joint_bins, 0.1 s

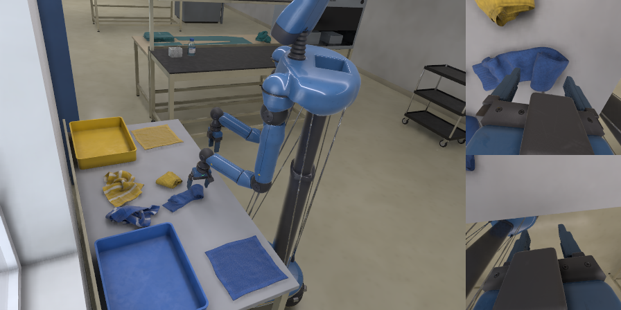R joints -2 -4 119 0 -115 -39, 395 -204 973, 0 0 -100, 66 -75 0, 59. L joints -23 -6 105 0 -87 -33, 413 76 887, 18 -8 -98, -81 -57 -10, 91. Torso joints 794. Base. Camera 77 1511 2045, 10 -84 -54, -98 -18 11

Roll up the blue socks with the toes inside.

128 128 128 128 128 128 161 128 128 124 128 132 126 246 128 128 128 128
